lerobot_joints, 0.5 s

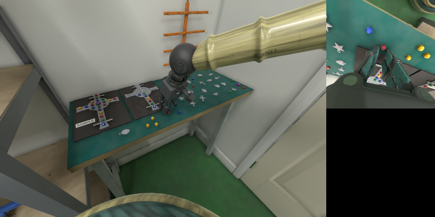R joints 134 10 74 117 117 50 -148, 491 248 33, 14 32 -94, -92 39 0, 20. Torso joints 260. Camera 123 43 368, 66 39 -64, 51 -86 0
{"j1.pos": 133.7, "j2.pos": 10.3, "j3.pos": 74.3, "j4.pos": 116.7, "j5.pos": 116.7, "j6.pos": 50.1, "j7.pos": -148.4, "grip.pos": 17, "t1.pos": 260.1}

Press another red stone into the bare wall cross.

{"j1.pos": 133.6, "j2.pos": 10.0, "j3.pos": 74.2, "j4.pos": 116.7, "j5.pos": 116.7, "j6.pos": 50.2, "j7.pos": -148.4, "grip.pos": 17, "t1.pos": 260.1}
